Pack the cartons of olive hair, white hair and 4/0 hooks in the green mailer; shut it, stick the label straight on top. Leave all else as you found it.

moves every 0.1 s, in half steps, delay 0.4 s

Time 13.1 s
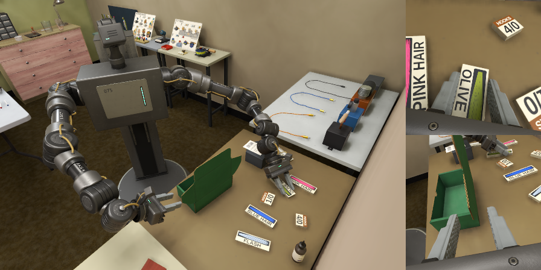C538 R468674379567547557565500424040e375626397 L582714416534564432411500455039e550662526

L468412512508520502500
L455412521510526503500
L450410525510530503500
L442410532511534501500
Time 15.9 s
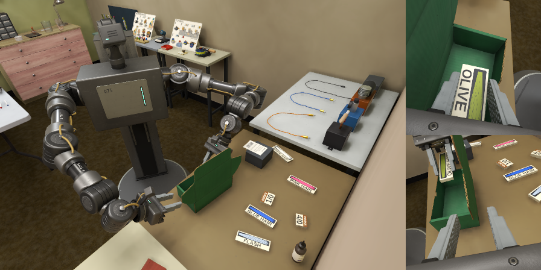C538 R468674379567547557565500424040e375626397 L493687423452576457433500574039e553649505

hold
hold
hold
hold
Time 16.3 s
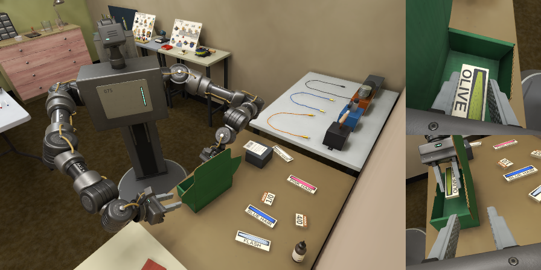C538 R468674379567547557565500424040e375626397 L488695418451577458435500576039e550655498

L498498499
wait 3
L500518500
L500536500
L499552502
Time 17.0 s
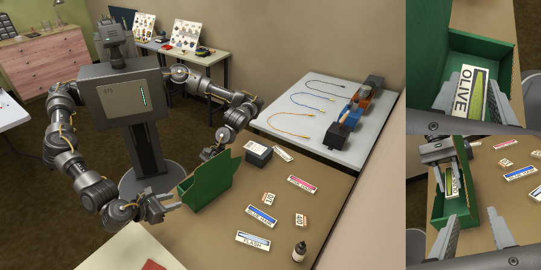C538 R468674379567547557565500424040e375626397 L488695418451576458435500576039e550655498

L500558500
L499554502
L499544502
L502536501
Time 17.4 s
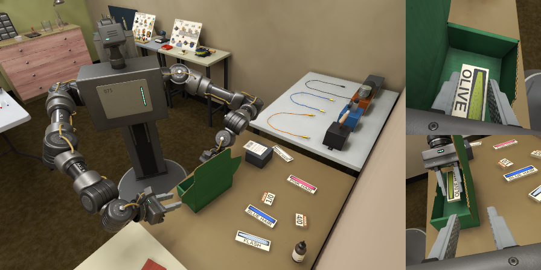C538 R468674379567547557565500424040e375626397 L488700418451576458435500576039e549657499

L500530500498500499520
L500518500
hold
hold
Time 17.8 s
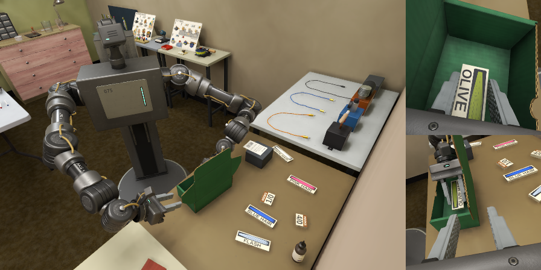C538 R468674379567547557565500424040e375626397 L488710418451576458435500576039e548662501

hold
hold
L500478500
L500454500
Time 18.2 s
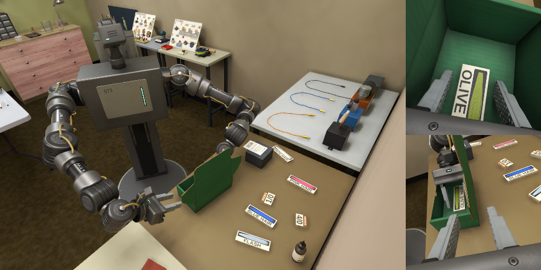C538 R468674379567547557565500424040e375626397 L488714418451576458435500576059e547664502

L500430500
L500418504502500501495
L503418520498500504500
L508432541494498506500
L515460569492494511500
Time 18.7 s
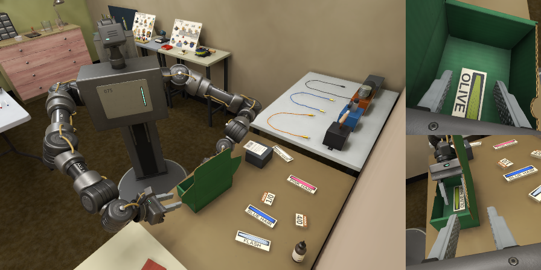C538 R468674379567547557565500424040e375626397 L488708418451576458435500576059e548662502

L522488589489492517500
L533500598486490517500
L542498595486488517500
L552494589487484516500
